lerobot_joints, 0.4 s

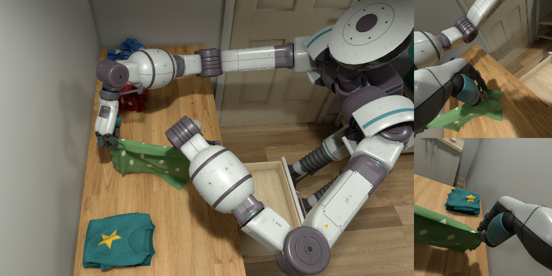R joints 102 19 -48 63 75 -80 -28, 933 -46 1045, 0 0 -100, 49 87 -1, 0, tips 22 43 153, 31 61 155, 5 63 154. L joints 110 40 -74 102 111 -75 -44, 657 27 1046, 0 0 -100, 24 97 0, 0, tips 25 -53 151, 30 -73 153, 7 -62 155. Torso joints 424. Base. Camera 801 720 2019, -17 -59 -79, -98 20 5
{"right_j1.pos": 101.7, "right_j2.pos": 19.3, "right_j3.pos": -48.0, "right_j4.pos": 62.7, "right_j5.pos": 74.7, "right_j6.pos": -80.1, "right_j7.pos": -28.0, "right_grip.pos": 0, "right_thumb_x.pos": 21.5, "right_thumb_y.pos": 42.7, "right_thumb_z.pos": 153.2, "right_index_x.pos": 30.6, "right_index_y.pos": 61.2, "right_index_z.pos": 154.5, "right_middle_x.pos": 4.8, "right_middle_y.pos": 62.8, "right_middle_z.pos": 154.4, "left_j1.pos": 110.4, "left_j2.pos": 39.9, "left_j3.pos": -74.1, "left_j4.pos": 101.8, "left_j5.pos": 111.3, "left_j6.pos": -74.6, "left_j7.pos": -43.9, "left_grip.pos": 0, "left_thumb_x.pos": 24.7, "left_thumb_y.pos": -52.7, "left_thumb_z.pos": 151.4, "left_index_x.pos": 30.1, "left_index_y.pos": -73.1, "left_index_z.pos": 152.7, "left_middle_x.pos": 7.3, "left_middle_y.pos": -61.7, "left_middle_z.pos": 155.0, "t1.pos": 423.9, "forward.pos": 0.0, "left.pos": 0.0, "turn_left.pos": 0.0}

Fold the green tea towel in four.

{"right_j1.pos": 97.3, "right_j2.pos": 24.6, "right_j3.pos": -47.5, "right_j4.pos": 66.7, "right_j5.pos": 76.3, "right_j6.pos": -78.8, "right_j7.pos": -30.5, "right_grip.pos": 0, "right_thumb_x.pos": 26.1, "right_thumb_y.pos": 78.8, "right_thumb_z.pos": 138.2, "right_index_x.pos": 27.8, "right_index_y.pos": 37.0, "right_index_z.pos": 142.7, "right_middle_x.pos": 6.3, "right_middle_y.pos": 51.7, "right_middle_z.pos": 147.9, "left_j1.pos": 107.8, "left_j2.pos": 35.8, "left_j3.pos": -76.3, "left_j4.pos": 102.8, "left_j5.pos": 106.5, "left_j6.pos": -70.0, "left_j7.pos": -40.5, "left_grip.pos": 0, "left_thumb_x.pos": 25.5, "left_thumb_y.pos": -79.5, "left_thumb_z.pos": 138.9, "left_index_x.pos": 29.3, "left_index_y.pos": -58.8, "left_index_z.pos": 147.2, "left_middle_x.pos": 7.1, "left_middle_y.pos": -48.9, "left_middle_z.pos": 148.0, "t1.pos": 424.3, "forward.pos": 0.0, "left.pos": -0.1, "turn_left.pos": 0.0}
